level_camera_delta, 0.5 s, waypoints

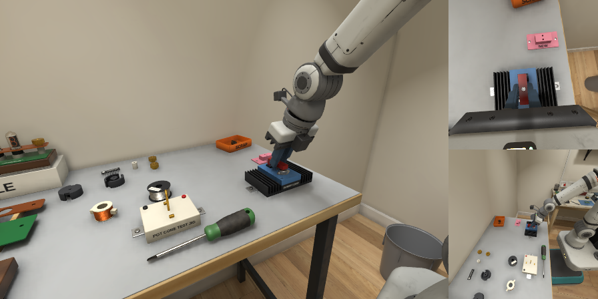R 135 227 512, -19 91 38, 89 0 45, 17. Base. Camera 1107, -1 35 94, 100 3 0

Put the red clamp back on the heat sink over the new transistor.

R501503500500500500483
